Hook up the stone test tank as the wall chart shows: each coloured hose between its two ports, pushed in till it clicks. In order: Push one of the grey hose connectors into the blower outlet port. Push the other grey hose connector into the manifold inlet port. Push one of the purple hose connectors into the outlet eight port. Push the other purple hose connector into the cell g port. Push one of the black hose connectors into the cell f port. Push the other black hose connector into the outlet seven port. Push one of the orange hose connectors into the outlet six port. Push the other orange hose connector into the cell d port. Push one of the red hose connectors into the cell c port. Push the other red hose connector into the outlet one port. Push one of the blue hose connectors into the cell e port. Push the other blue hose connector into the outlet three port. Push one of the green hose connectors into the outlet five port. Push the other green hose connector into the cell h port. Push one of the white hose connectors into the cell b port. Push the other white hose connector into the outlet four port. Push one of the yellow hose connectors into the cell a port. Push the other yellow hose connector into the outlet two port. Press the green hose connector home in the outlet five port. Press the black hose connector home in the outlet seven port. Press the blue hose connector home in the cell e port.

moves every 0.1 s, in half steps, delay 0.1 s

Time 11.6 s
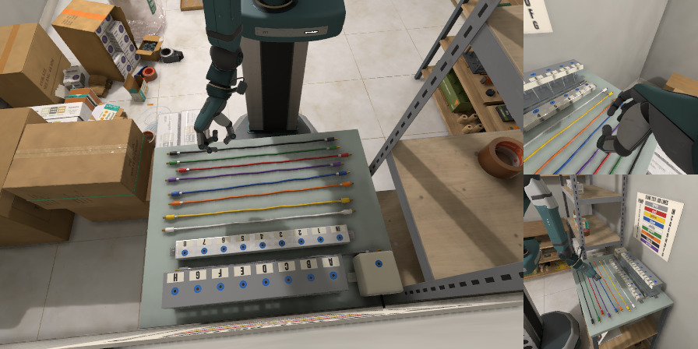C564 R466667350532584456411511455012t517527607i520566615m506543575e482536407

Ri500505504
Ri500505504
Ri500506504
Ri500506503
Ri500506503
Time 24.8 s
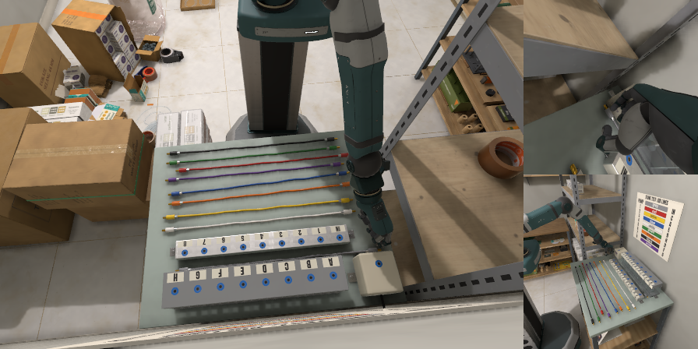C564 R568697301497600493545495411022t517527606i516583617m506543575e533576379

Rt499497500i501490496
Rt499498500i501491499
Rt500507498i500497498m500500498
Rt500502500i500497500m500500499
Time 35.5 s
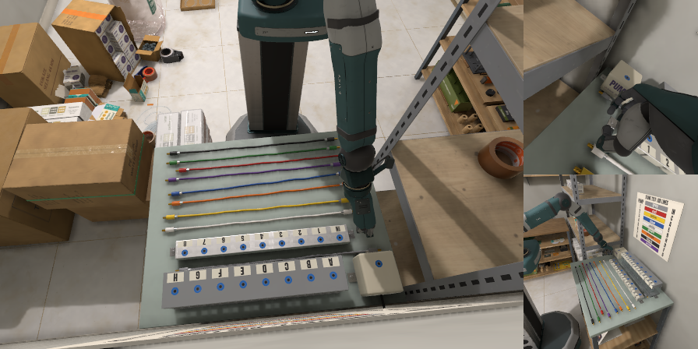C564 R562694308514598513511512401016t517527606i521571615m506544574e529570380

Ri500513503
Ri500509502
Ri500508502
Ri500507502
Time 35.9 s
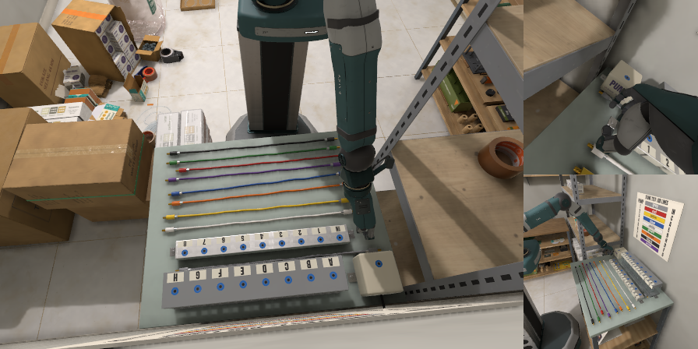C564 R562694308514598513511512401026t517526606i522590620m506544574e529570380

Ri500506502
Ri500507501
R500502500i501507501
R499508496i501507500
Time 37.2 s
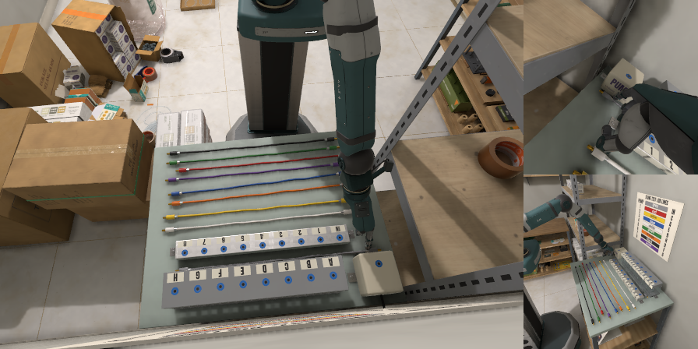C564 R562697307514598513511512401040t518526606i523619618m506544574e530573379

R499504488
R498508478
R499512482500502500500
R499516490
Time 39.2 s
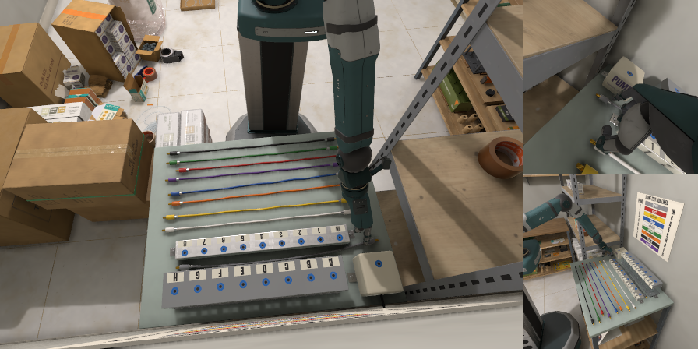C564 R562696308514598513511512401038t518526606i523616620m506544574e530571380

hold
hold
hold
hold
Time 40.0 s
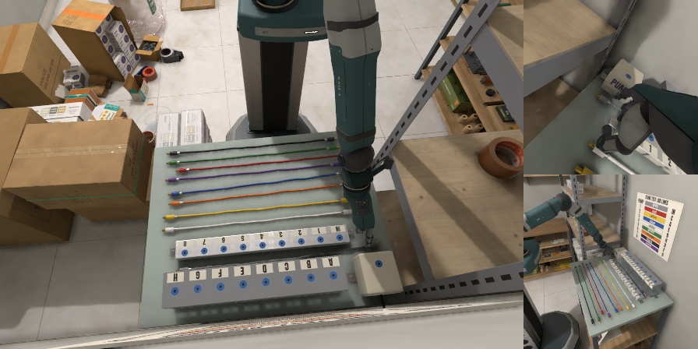C564 R562696308514598513511512401040t518526606i523619618m506544574e530571380

hold
hold
R512506492500498500500
R525514486500496500500
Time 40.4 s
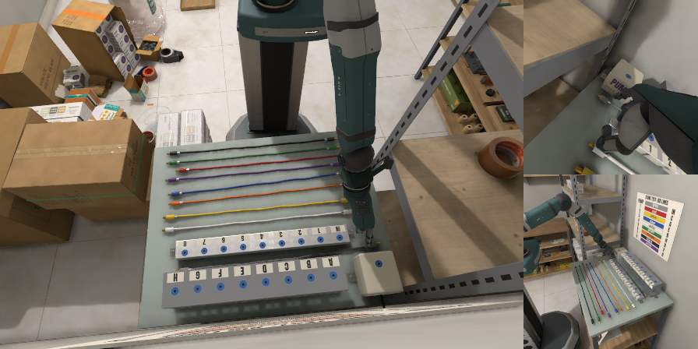C564 R562696308514598513511512401040t518526606i523619618m506544574e530572379

R522520489
R509520495500498500500
R502520499
R499518504
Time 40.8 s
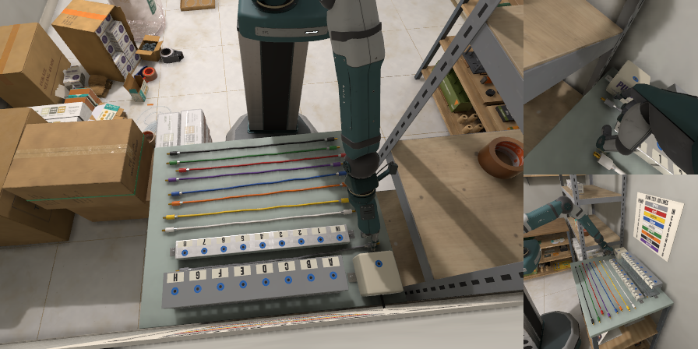C564 R566699306513598514513512402040t518526606i523619618m506544574e532576378

R498512515
R493504527
R491500532
R492500531500498500500i500503498
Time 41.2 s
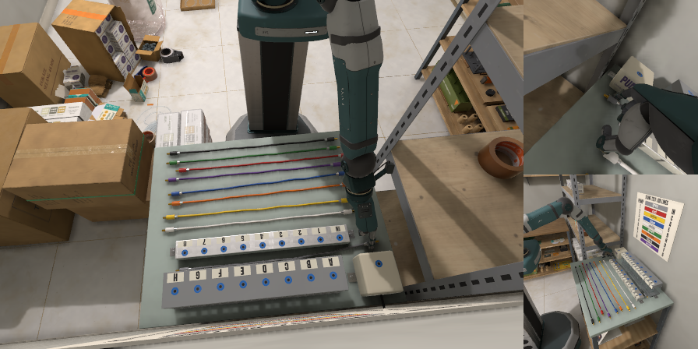C564 R565702309514598514513512402040t517527606i523619618m506544574e532576378

R493500527
R495496518
R499490498i501506496
R503484482i501504498
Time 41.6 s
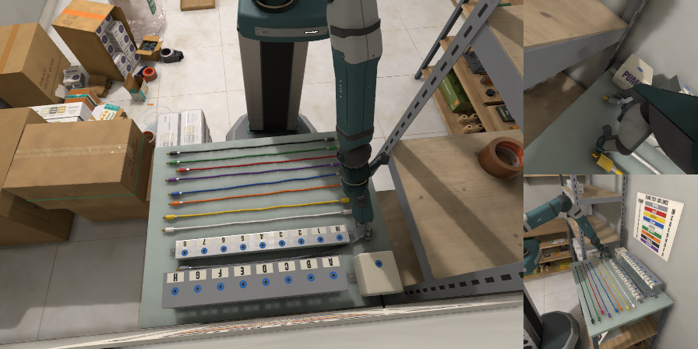C564 R564702315513598513514512402040t517526606i523620618m506544574e532573380

R505476476i500502499
R506470477i500499500
R504478486
hold
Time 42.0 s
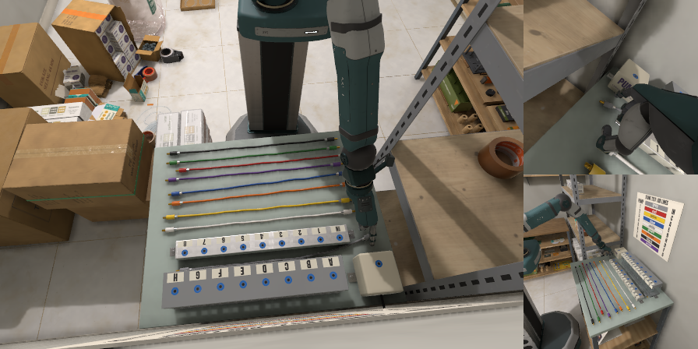C564 R565697310513598514514512402041t517526606i523622616m506544574e531572380

hold
hold
R505500488493488504500i492467506
R510502478484476511500i492465502
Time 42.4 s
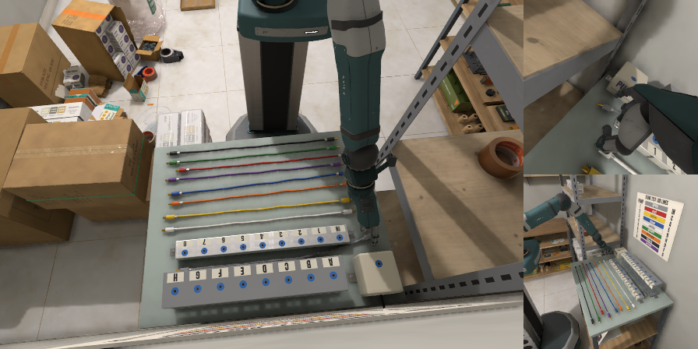C564 R565696309511599512517510402037t517526606i521613619m506544574e531572380

R513504473481470512500i495469495
R513506473479470512500i500482486
R513504473479470514500i501488489
R510504476479472514500t499497500i501490494
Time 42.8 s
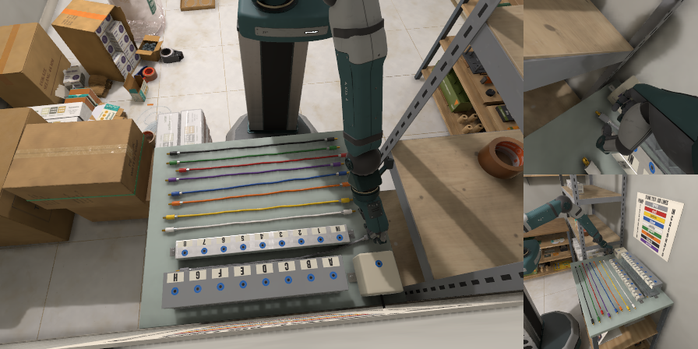C564 R568697303500600499538499407019t517526606i516576609m506544574e533576379

R506502486486484508500i501491499
R503500495t500500499i500498499
R500498500500500500500t501510497i501492496m500500498
Rt500501500i500497499m500499500
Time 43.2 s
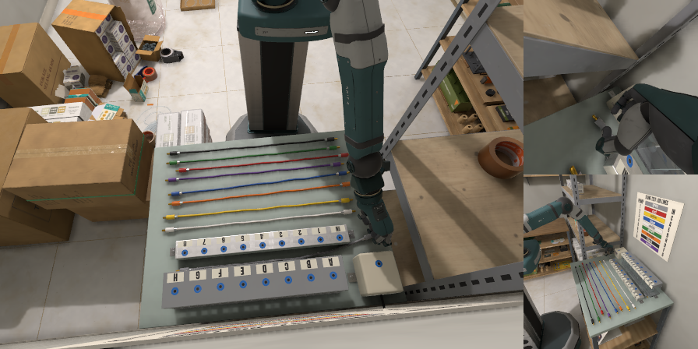C564 R568697300497600493545495411017t517525606i517570607m506544574e533577379

R500500500500500500500t501506498i502490497m500500498
Rt500497501i500501502m500500501
Rt500503499i500496499m500500499
Rt500496502i499505503m500500502
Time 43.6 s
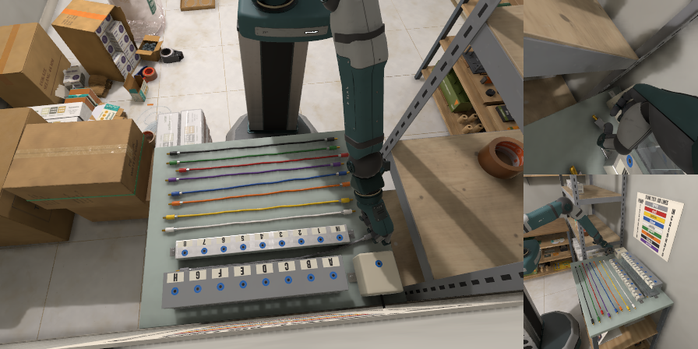C564 R568697300497600493545495411009t517529605i518564606m506544573e533577379

R499502498t500498501i499503501
R502516493t500497501
R505530488501498502500i500501500
R505534490
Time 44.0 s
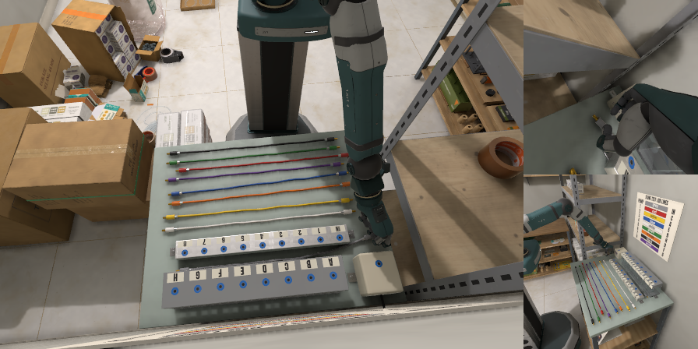C564 R569699299496600493545495411013t517527606i517567607m506544574e533578378

R503530495
R499526498500500500500
R500526500
R499516498
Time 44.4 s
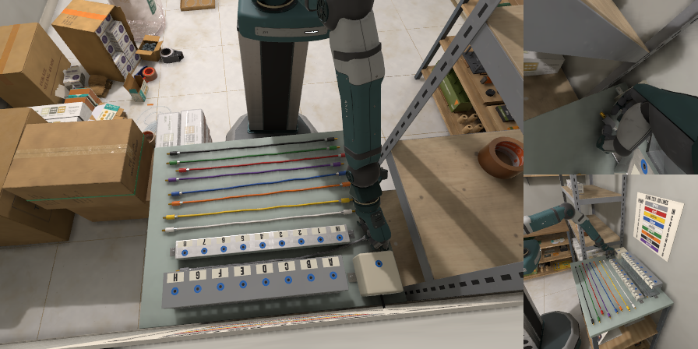C564 R569706298496600494545496411013t517527606i517567607m506544574e534585377

R500506500
hold
hold
Rt500505500i500495500
hold
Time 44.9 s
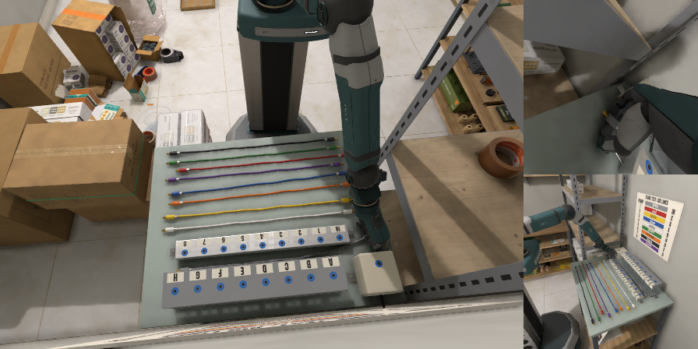C564 R569707298496600493545496411012t517528606i517566608m506544574e534587376

hold
Ri500495500
Rt500501500
Rt500502500i500495500
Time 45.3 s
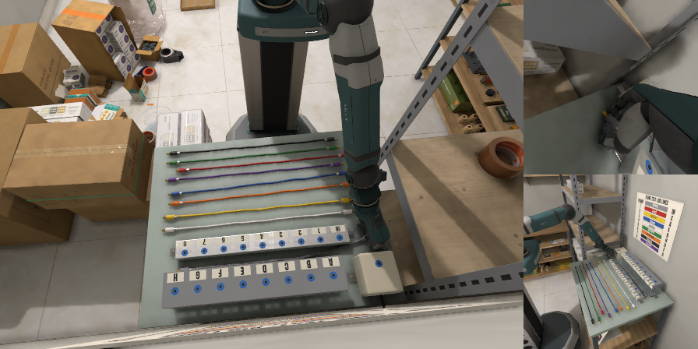C564 R569707298496600493545496411005t517532606i518561608m506544574e534587376

Rt500503500i500495500
Rt500499500i500499500
Rt501503498i501496497m500500498
Rt501509495i502492494m500500497
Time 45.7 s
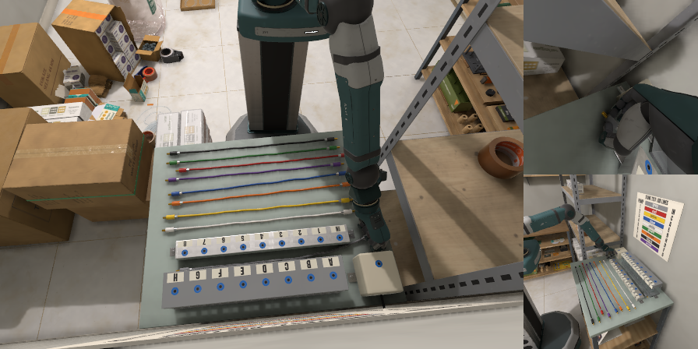C564 R569707298496600493545496411004t517532607i518558608m506544574e534587376

Rt501512493i502489493m500500497
Rt501511495i502490495m500500497
Rt501511495i502489495m500500497
Rm500500497
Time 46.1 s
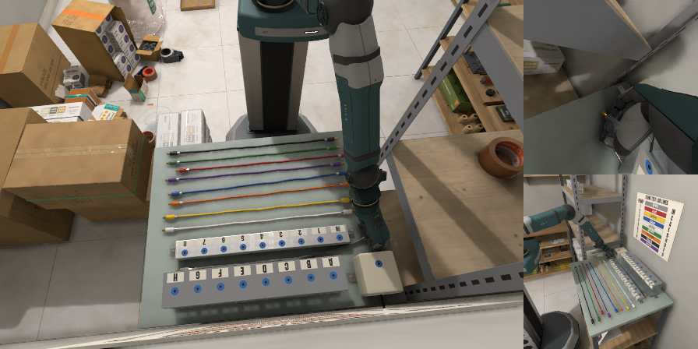C564 R569707298496600493545496411001t518535605i519557607m506544570e534587376

Rm500500497
Rm500500497
hold
R500488500m500500497
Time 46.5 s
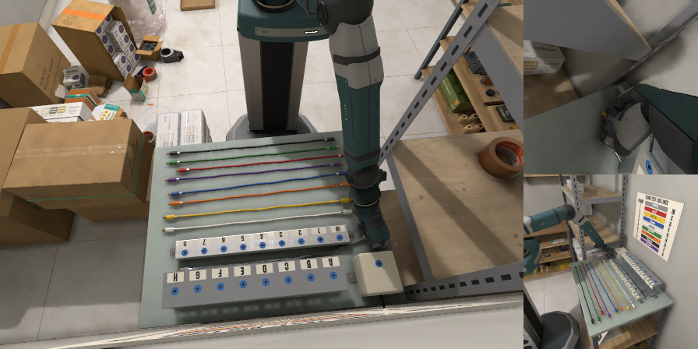C564 R569707298496600493545496411001t518535606i519557607m507544567e534587376

R500470500
R498454501
R496450501m500501498
R494450502
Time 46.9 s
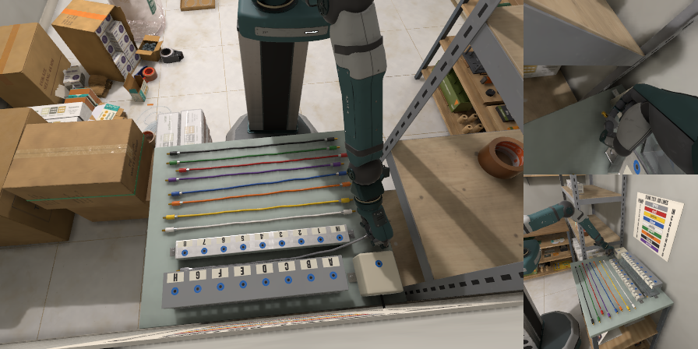C564 R569700298496600493545496411001t518535606i519557607m507544564e534582377

R492450500500502500500
R482442501
R468426503499500502500
R452408506497500505500
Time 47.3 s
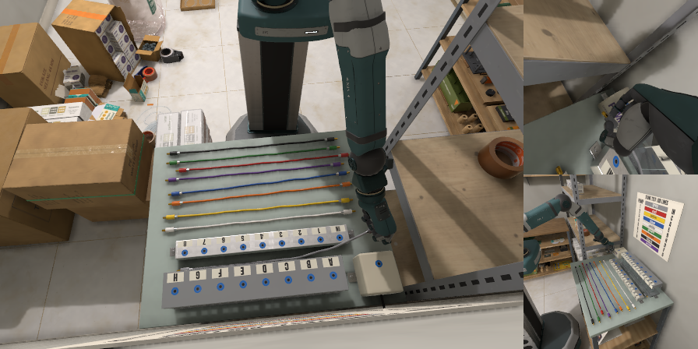C564 R566689299495600493544496411001t518535606i519557607m507545563e532572380

R438394508497502505500
R429388508498502507500
R426384509498502507500
R425384507498504507500
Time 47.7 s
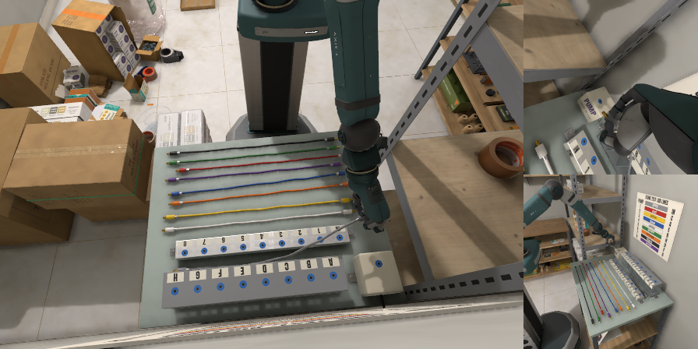C564 R551663301491599490544495410001t517535606i519557607m507545563e522550391

R423386508498504507500
R419390509498504507500
R415390510498506507500
R414394511498506507500
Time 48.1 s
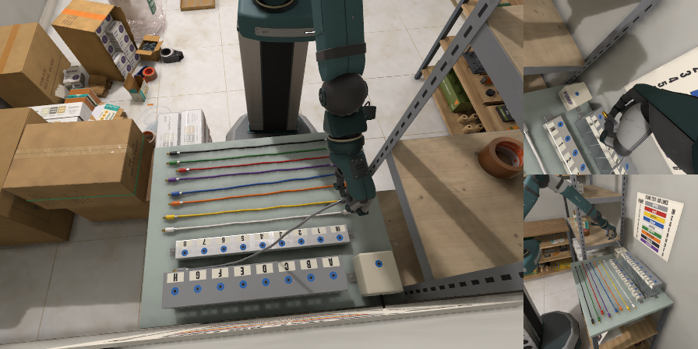C564 R537642303487598488541494409001t517535606i519557607m507545563e515539400

R413400509498506507500
R411408509498508507500
R414414511498508507500
R414420511500508506500
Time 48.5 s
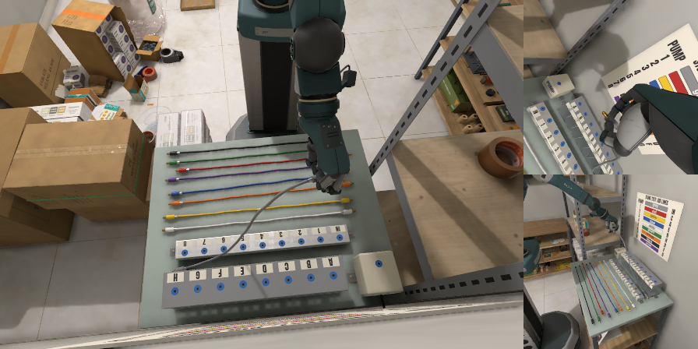C564 R519621305482597486536494407001t517535606i519557607m507545563e508529413

R412424511500510506500
R409426510498510507500
R408428512498510507500
R406430513500512506500
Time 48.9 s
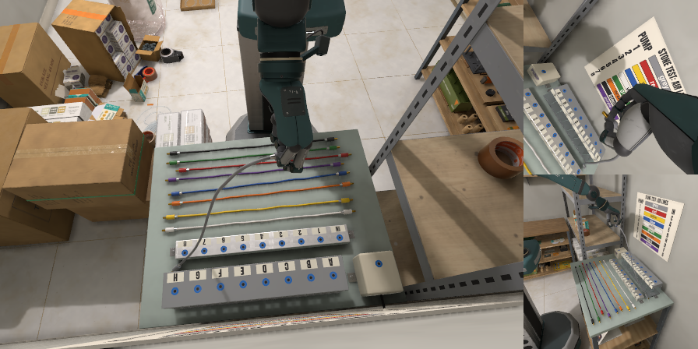C564 R501605308476596486530494405001t517535606i519557607m507545563e503524423

R404432513500512506500
R404432513500510506500
R404432515500510508500
R415438514500510506500
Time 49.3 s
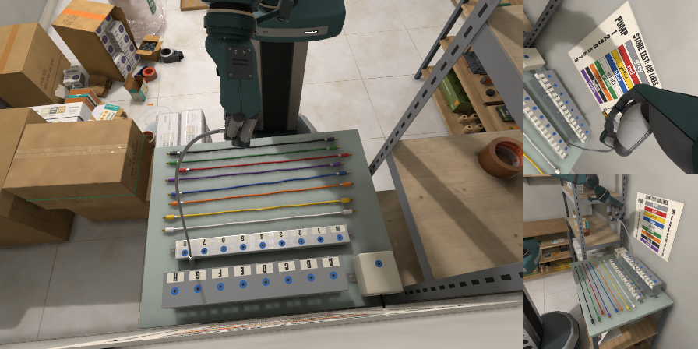C564 R482591311471595488523495403001t517535606i519557608m507545563e500522429

R430452516499508504500
R445460518499508504500
R452464522501508502500
R455466526500510500500
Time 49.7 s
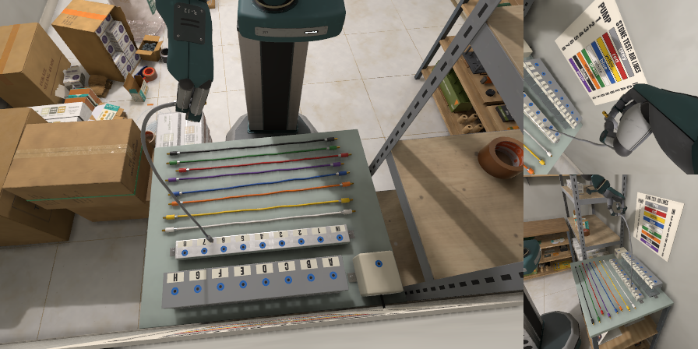C564 R469580315468594490517495402001t517535606i519557608m507545563e498521433

R458468527500510500500
R467474522
hold
hold
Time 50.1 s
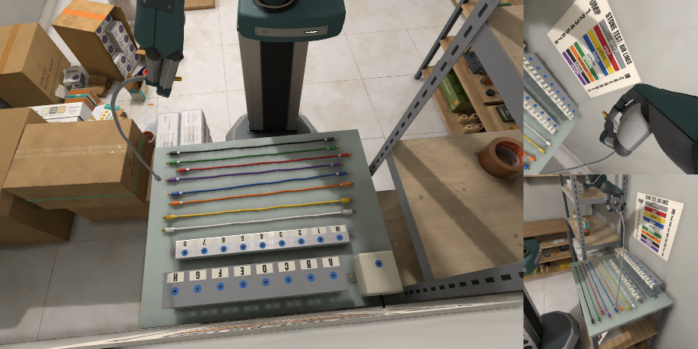C564 R462574320467594492511495401001t517535606i519557608m507545563e498520437

R498500499500500500500
hold
hold
hold
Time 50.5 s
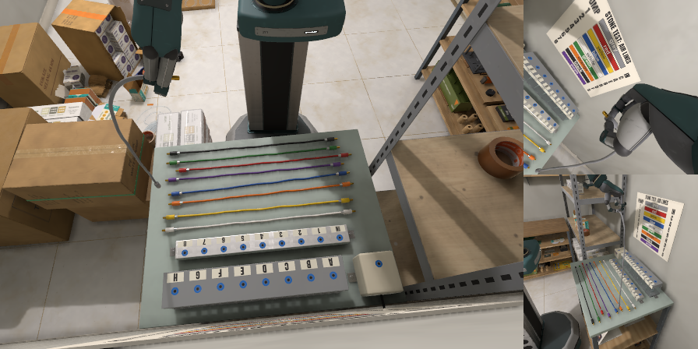C564 R462574319467594492511495401001t517535606i519557608m507545563e498520437

hold
hold
R516524504499500496500
R531546506498502494500
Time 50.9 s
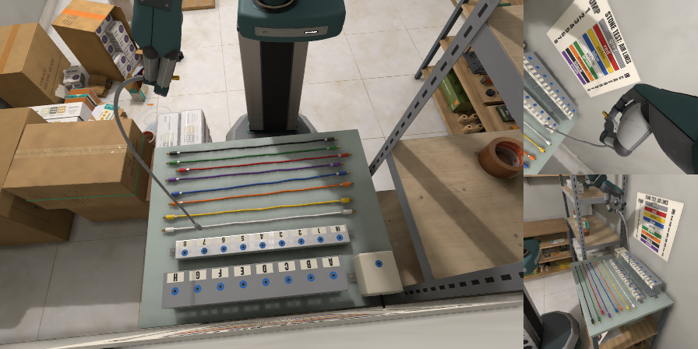C564 R462575319467594492511495401001t517535606i519557608m507545563e498520437

R541554505498500494500
R545552504498498494500
R549552504498498494500
R557552504500498492500
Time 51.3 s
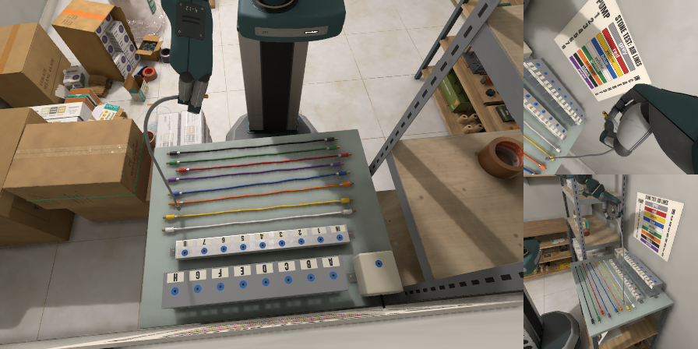C564 R472588320472596490511493401001t517535606i519557608m507545563e499520438

R581558506499498488500
R604566507499498484500
R619568507499496482500
R624570505499494482500
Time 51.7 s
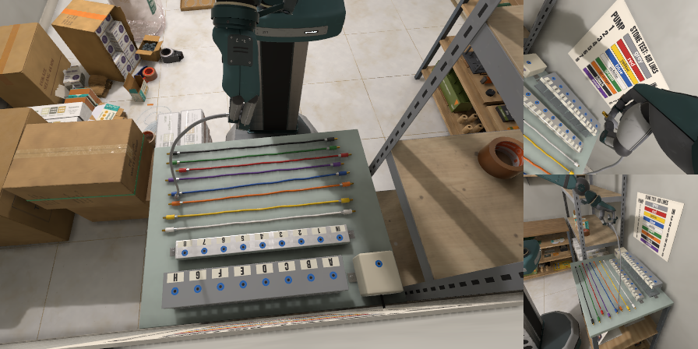C564 R489599322481598489512491401001t517535606i519557608m507545563e501520438

R626570505499492484500
R624572505501492483500
R623576506503494482500
R619584507503496482500
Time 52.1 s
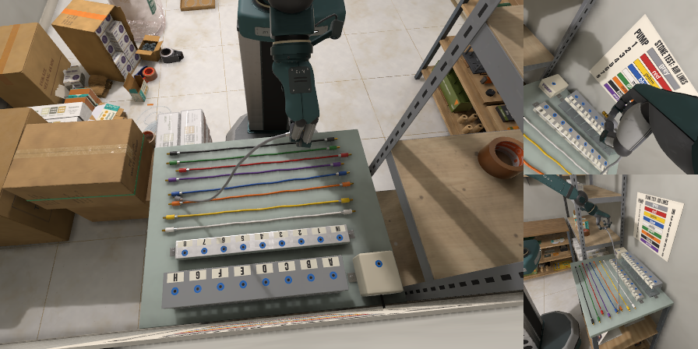C564 R515615322494599489516490402001t517535606i519557608m507545563e504521434

R612590505503496482500
R607596504503498482500
R601604502503500482500
R592610502504500484500
